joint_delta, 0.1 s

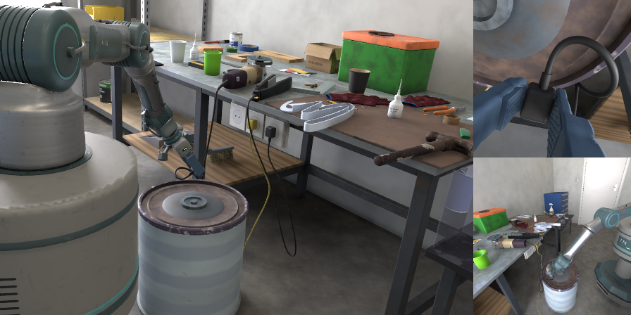R joints 3 91 47 121 -30 -79, 808 -142 449, 36 -45 -82, 80 60 3, 29. Torso joints 24. Camera -656 -370 1078, 93 6 -37, 9 -99 7

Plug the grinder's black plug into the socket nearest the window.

R489465565360491637471
